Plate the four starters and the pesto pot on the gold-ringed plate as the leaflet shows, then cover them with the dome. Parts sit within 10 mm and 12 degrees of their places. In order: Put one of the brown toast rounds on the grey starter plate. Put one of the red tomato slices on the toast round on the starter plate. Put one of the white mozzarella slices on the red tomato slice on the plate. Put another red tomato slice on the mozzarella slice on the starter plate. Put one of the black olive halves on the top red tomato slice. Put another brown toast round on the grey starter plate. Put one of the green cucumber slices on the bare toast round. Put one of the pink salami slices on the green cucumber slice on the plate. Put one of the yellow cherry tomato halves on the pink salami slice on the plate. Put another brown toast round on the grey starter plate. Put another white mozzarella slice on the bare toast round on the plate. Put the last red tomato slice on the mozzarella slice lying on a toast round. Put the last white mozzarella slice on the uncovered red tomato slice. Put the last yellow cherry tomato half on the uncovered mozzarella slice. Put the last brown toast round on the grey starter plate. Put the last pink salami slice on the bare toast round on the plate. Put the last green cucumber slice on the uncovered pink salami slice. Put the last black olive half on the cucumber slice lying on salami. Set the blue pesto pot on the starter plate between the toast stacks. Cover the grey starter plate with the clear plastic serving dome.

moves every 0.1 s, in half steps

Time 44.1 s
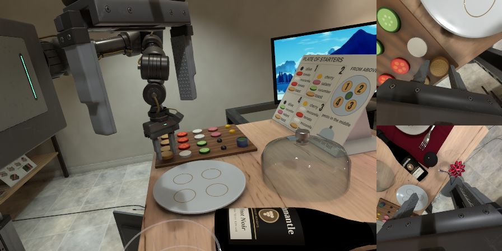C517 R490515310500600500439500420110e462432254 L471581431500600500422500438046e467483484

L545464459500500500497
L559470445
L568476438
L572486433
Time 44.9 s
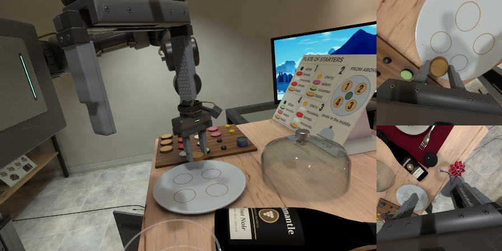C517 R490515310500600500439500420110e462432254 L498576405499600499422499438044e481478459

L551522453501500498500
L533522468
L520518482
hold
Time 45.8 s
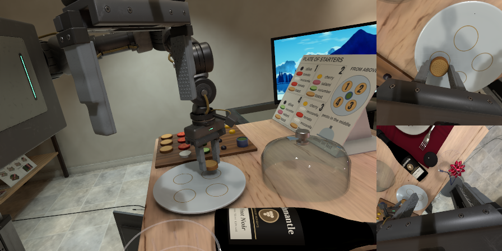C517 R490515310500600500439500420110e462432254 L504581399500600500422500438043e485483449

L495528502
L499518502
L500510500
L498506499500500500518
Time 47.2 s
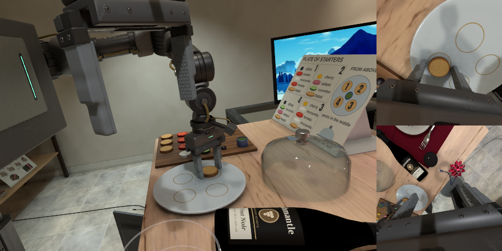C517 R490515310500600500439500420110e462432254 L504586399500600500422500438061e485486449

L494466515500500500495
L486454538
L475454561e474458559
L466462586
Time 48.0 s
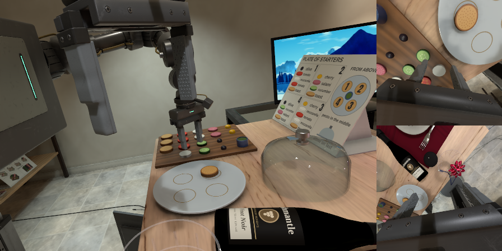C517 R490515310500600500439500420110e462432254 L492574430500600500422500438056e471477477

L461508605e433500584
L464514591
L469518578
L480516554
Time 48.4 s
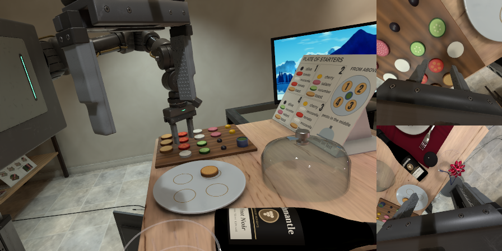C517 R489515310500600500439500420110e462432254 L485577448500600500422500438056e458478492

L488512534
L494506515
hold
L500500500
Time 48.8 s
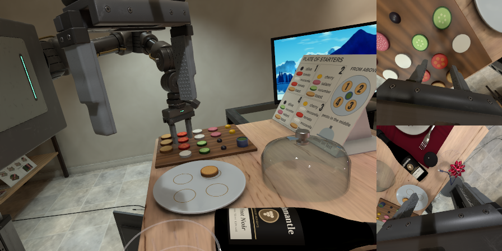C517 R490515310500600500439500420110e462432254 L484578451500600500422500438056e455480496

hold
L500500500500502500500
hold
hold
L498518499500500500497
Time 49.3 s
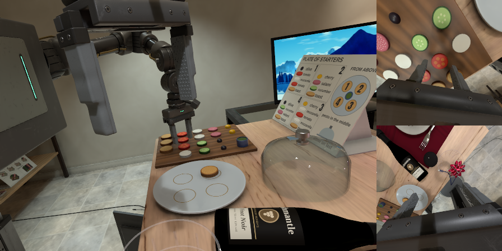C517 R490515310500600500439500420110e462432254 L484578452500600500421500439056e455480495

L498534499
L498534499
L500522500
L500510500500500500497
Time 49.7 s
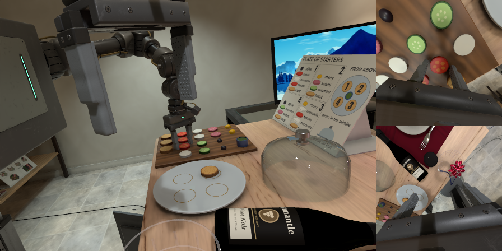C517 R490515310500600500439500420110e462432254 L484584451500600500421500439053e456484495

L500504500
L500500500500498500497
hold
L500500500500500500497
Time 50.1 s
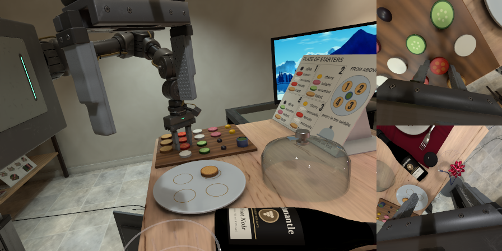C517 R490515310500600500439500420110e462432254 L484585451500600500422500438047e456484495

hold
L500500500500500500497
L501498498
L503486492e499502502
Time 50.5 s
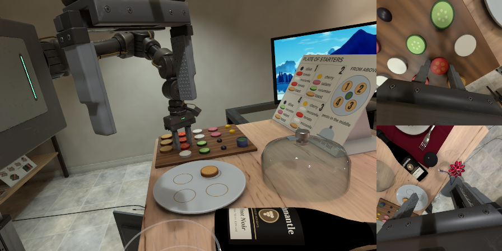C517 R490515310500600500439500420110e462432254 L484585451500600500421500438043e456484495

L508472479500500500497e506496496
L516464457
L525464432
L532470412
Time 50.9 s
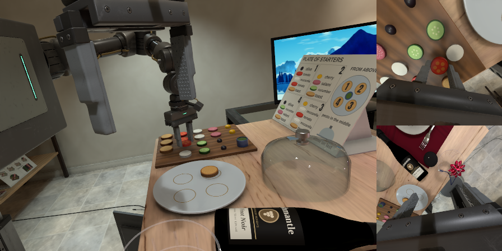C517 R489515310500600500439500420110e462432254 L487579445500600500422500438041e461482490

L537478401500500500497e566474418
L539484395e566472407
L541488396
L538496397
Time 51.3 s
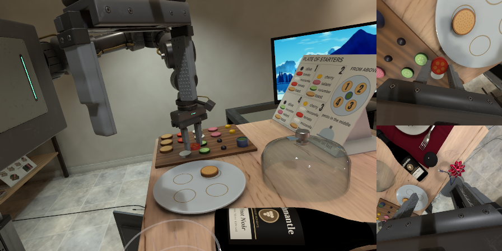C517 R490515310500600500439500420110e462432254 L494575425500600500422500438039e474478472

L538502397
L534508408500500500497
L528512425
L520514446
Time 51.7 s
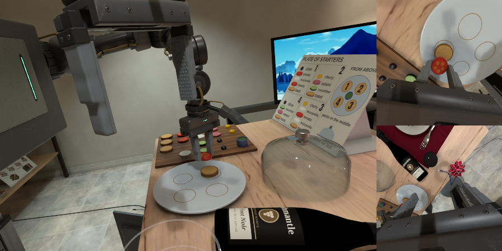C517 R490515310500600500439500420110e462432254 L502576404499600501422500438038e483480454

L512512466
L506506485
hold
hold
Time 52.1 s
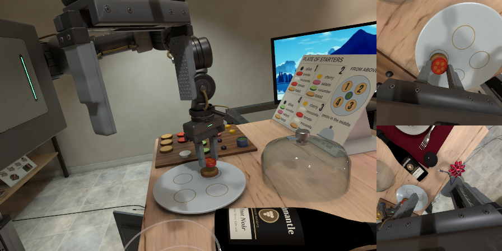C517 R490515310500600500439500420110e462432254 L504578399499600500422500438038e485482449

hold
hold
L500514500499500497500
L502528501e503514499
L500530500
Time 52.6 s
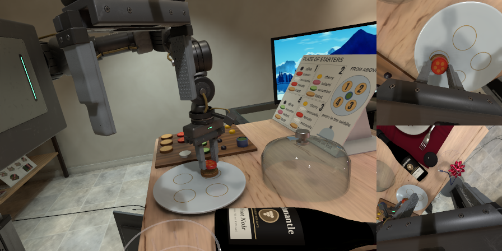C517 R490515310500600500439500420110e462432254 L504580399500600500422500438038e485483450

L500520500
L500512500
L500504500500500500517
hold
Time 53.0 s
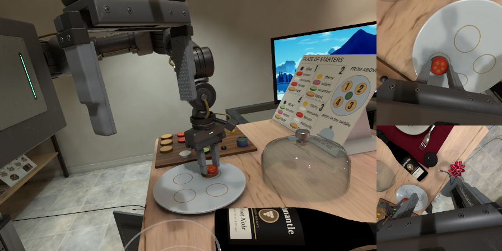C517 R490515310500600500439500420110e462432254 L504583399501600500422500438039e485485449

hold
hold
hold
hold
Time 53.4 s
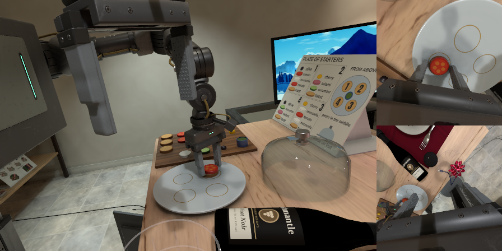C517 R490515310500600500439500420110e462432254 L504583399500600500422500438055e485485449

L495484507
L492470516500500500506
L482464536
L469466555
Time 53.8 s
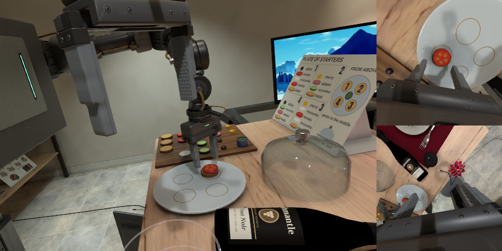C517 R490515310500600500439500420110e462432254 L502578404501600500422500438061e483482453

L460474573
L456482584e460476579
L452494589e455486581
L452502589502502501500
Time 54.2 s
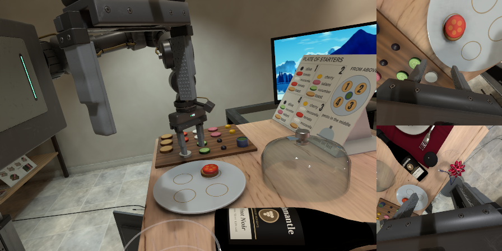C517 R490515310500600500439500420110e462432254 L494575419501600500422500438061e476478470

L458510578
L468514565
L477516545
L485514529
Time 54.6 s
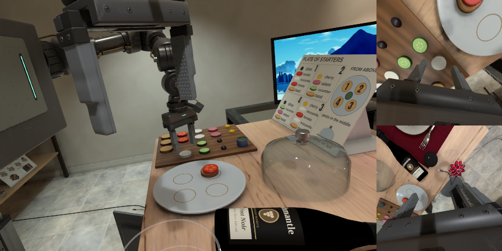C517 R489515310500600500439500420110e462432254 L486578433501600500421501439061e467480483

L491508512
hold
hold
hold
hold
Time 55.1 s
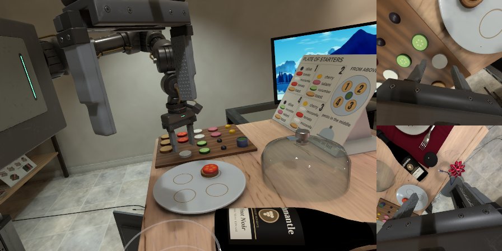C517 R490515310500600500439500420110e462432254 L486578434501600500421501439061e466481484

L500518500499498502500
L499534497
L499534497
L501522498500500500475
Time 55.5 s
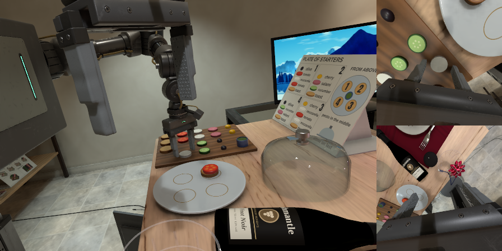C517 R490515310500600500439500420110e462432254 L485583434499600500422500438061e467485483

L500510500
L500504500
hold
hold
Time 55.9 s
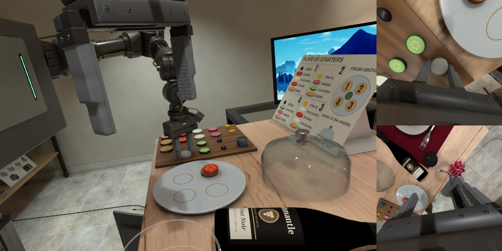C517 R489515310500600500439500420110e462432254 L486585434499600500422500438040e468486483

hold
L501498498
L502486494
L507470486
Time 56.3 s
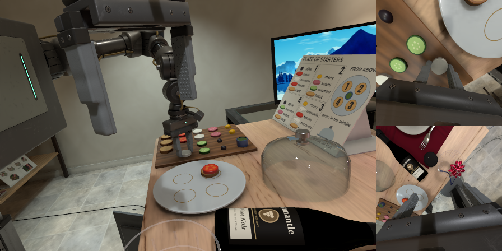C517 R490515310500600500439500420110e462432254 L486583433500600500422500438039e468485483

L516460468e517468472
L528458446e529464455
L537462428e539472440
L546468417e544478427
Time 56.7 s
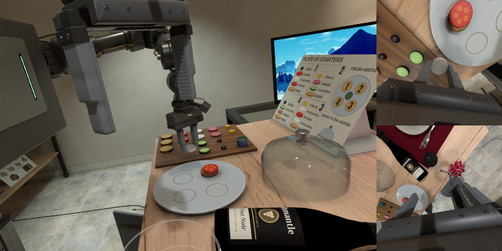C517 R489515310500600500439500420110e462432254 L492575421500600500422500438039e473479474

L548482411e545488419
L547490413e541492413
L542500422
L535508434
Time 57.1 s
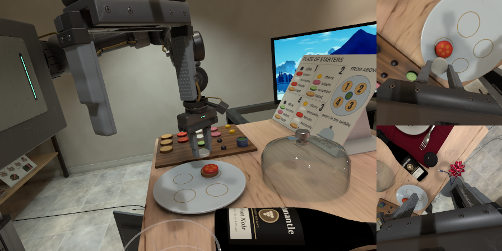C517 R490515310500600500439500420110e462432254 L502574404499600500422500438039e482477457

L524512453
L515510471
L507506488
hold
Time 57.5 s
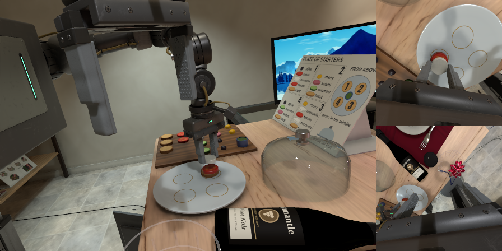C517 R490515310500600500439500420110e462432254 L504575399499600500422500438039e484479450

L499500502498500499500
hold
hold
L501516498
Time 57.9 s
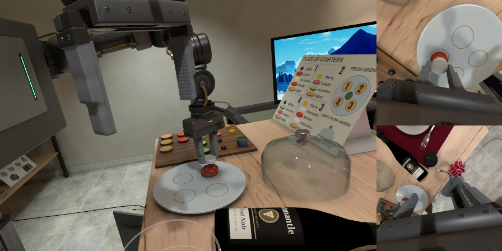C517 R490515310500600500439500420110e462432254 L504576399500600500422499438039e484479450

L501530498501500498500
L499528497
L500518500
L500510500
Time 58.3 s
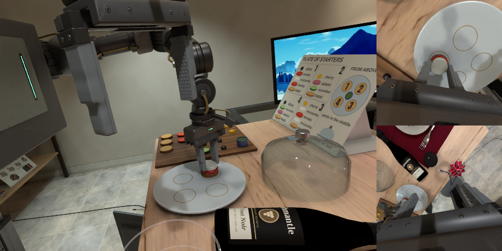C517 R490515310500600500439500420110e462432254 L504581399500600500422500438039e485483449

L500504500500500500513
L500502500
hold
hold
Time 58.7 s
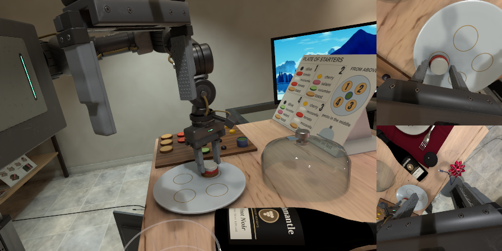C517 R490515310500600500439500420110e462432254 L504581399500600500422500438052e485484449

hold
hold
L499482504
L497464509500500500504
L492448527
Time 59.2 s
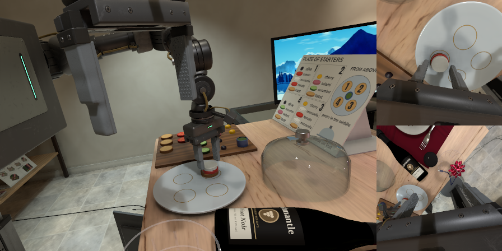C517 R490515310500600500439500420110e462432254 L504578400500600500422500438052e484481451

L485444548e477456551
L477452575e466456570
L469468595
L468486605
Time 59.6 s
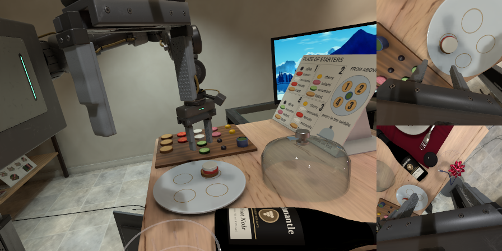C517 R489515310500600500439500420110e462432254 L500568413500600500422500438056e478474464

L469496608
L468506605
L468512603e439508584
L468518605e434508582
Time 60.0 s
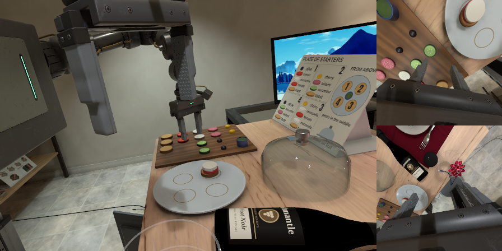C517 R490515310500600500439500420110e462432254 L493569435500600500422500438056e466475483

L468522605
L468526603
L470528600
L471526590
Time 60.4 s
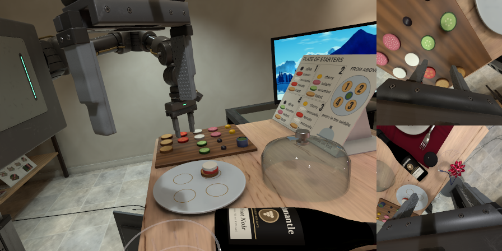C517 R489515310500600500439500420110e462432254 L488573454500600500421500438056e451479498

L477524575
L483518551
L490512533
L497506514
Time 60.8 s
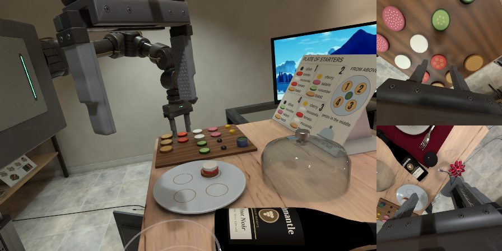C517 R489515310500600500439500420110e462432254 L483578468500600500422500438056e442482505

L499502504
hold
hold
hold
L501518498500502500497e508500495
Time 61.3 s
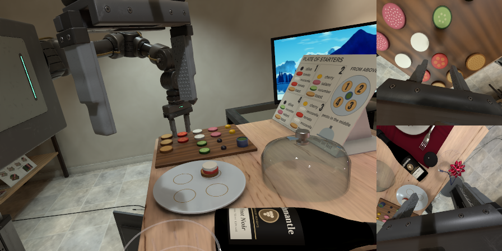C517 R490515310500600500439500420110e462432254 L483578469500600500422500438056e442483505

L501534498e514510492
L501532498500500500497e507518498
L500520500e503522499
L498512499500500500497e499516502
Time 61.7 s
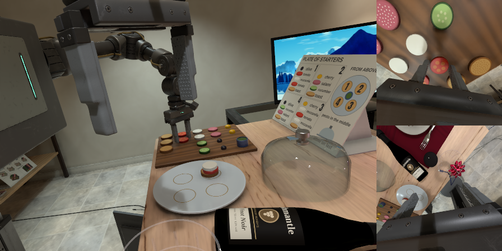C517 R490515310500600500439500420110e462432254 L483584469500600500421500438050e444485504

Le497514503
L500500500500500500497
hold
L500500500500500500497
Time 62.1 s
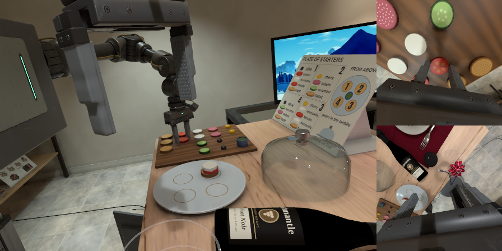C517 R489515310500600500439500420110e462432254 L483585469500600500421500438045e443487505

hold
hold
L501498498500500500497
L502486490
L505474481
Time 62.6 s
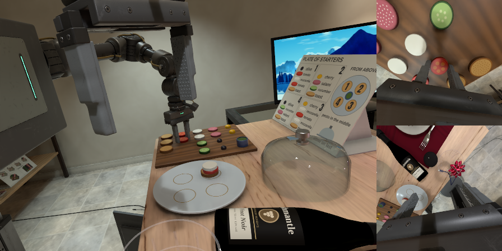C517 R490515310500600500439500420110e462432254 L483585469500600500421500438041e444487504

L511466459
L518464439500500500497
L526466418e560468454
L528472408e568466442
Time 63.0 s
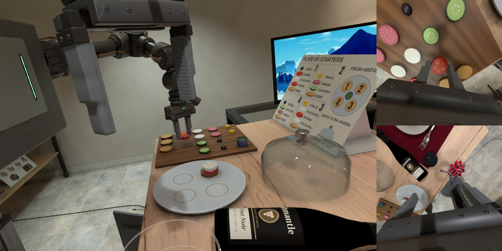C517 R489515310500600500439500420110e462432254 L486577457500600500421500438040e451482499

L530474402e572472433
L530478402e569482429
L530482402500500500497e565484428
L528486402
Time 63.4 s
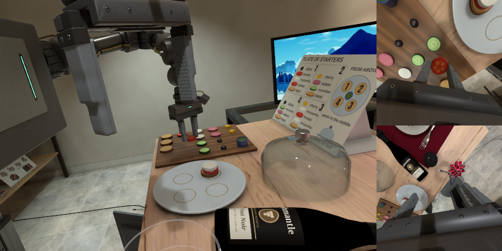C517 R490515310500600500439500420110e462432254 L493573437500600500421500438039e466478484

L528490402
L528494402
L530496402
L530500402
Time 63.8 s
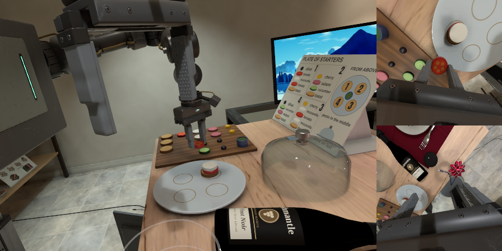C517 R490515310500600500439500420110e462432254 L498571419500600500421500438038e477477467

L525506413e537502418
L521508427
L515508448
L509508469
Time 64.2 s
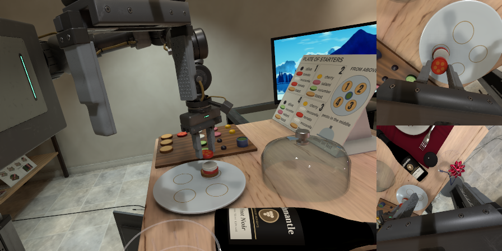C517 R490515310500600500439500420110e462432254 L503572401500600500421500438038e483478452

L505504487
hold
hold
hold
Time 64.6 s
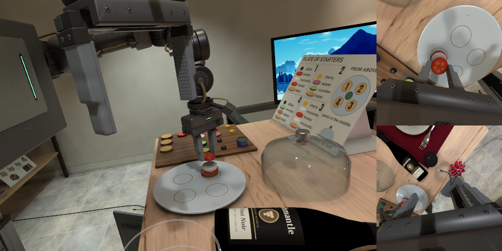C517 R490515310500600500439500420110e462432254 L504573399500600500421500438038e484479451

hold
L503514499
L504528500
L503530499
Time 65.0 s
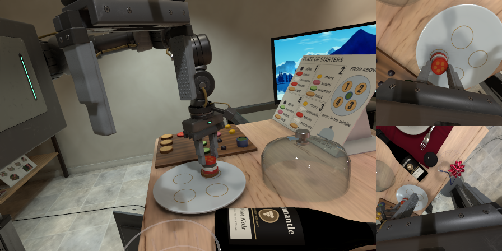C517 R490515310500600500439500420110e462432254 L504577399500600500421500438038e484481450

L502518501
L500510500
L498504499500500500517
L498502499
